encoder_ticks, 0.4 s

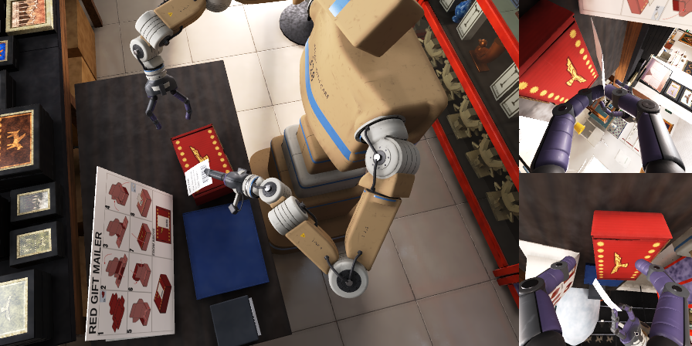R joints 98 8 -115 42 -57 49 -53, 522 -100 143, -9 53 -85, -99 -17 0, 78, tips 0 -47 146, 0 48 147. L joints 37 48 -46 129 -37 -36 -78, 442 116 179, 64 -61 -47, 62 4 79, 0, tips 0 5 146, 0 -7 146. Torso joints 409. Base. Camera 445 562 1191, -13 -37 -92, -97 23 4
3162,2138,744,2520,1399,2605,1445,78,0,-47,146,0,48,147,2472,2596,1528,3520,1626,1637,1165,0,0,5,146,0,-7,146,409,0,0,2048

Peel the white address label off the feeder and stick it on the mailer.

3162,2138,745,2521,1399,2604,1445,79,0,-48,146,0,47,146,2621,2281,1405,3487,1279,1260,1562,0,0,-7,140,0,10,137,410,0,0,2048
